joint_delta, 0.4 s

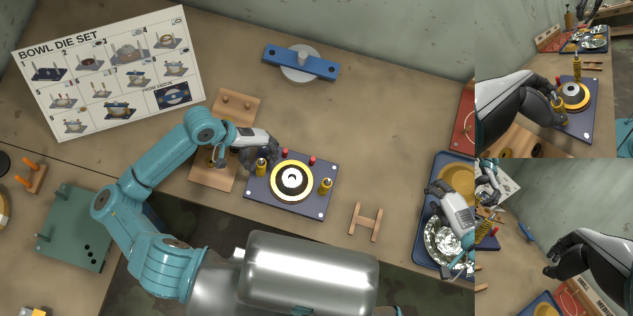R joints 110 99 -123 139 42 -13 34, 411 -256 193, 40 31 -86, 71 48 51, 19, tips 15 30 125, 23 64 125, 6 64 125. L joints 27 42 -21 118 77 -78 3, 397 151 110, -31 -31 -90, -70 71 0, 39, tips 15 -20 124, 24 -74 125, 6 -74 125. Torso joints 294. Base. Camera 18 75 1489, 26 9 -96, 30 -95 -1

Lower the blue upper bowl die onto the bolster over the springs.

R500500500500500500500501t500500500i500500500m500499500 L550508512528531460553501t500500500i500500500m500500500 B500500500
